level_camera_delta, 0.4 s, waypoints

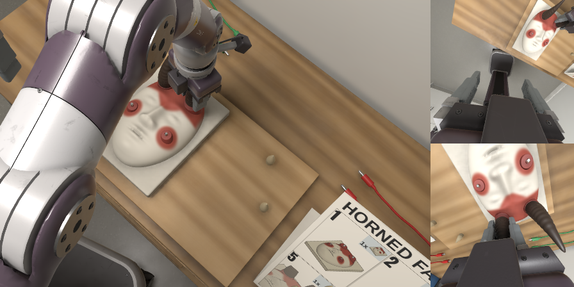R 2 746 372, -1 100 0, -58 0 81, 31. L -282 492 299, 0 100 0, 91 0 -42, 94. Base. Camera 857, 6 94 35, 100 -6 0

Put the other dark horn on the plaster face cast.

R500510500500500500469 L501501502500500500500 B500500500
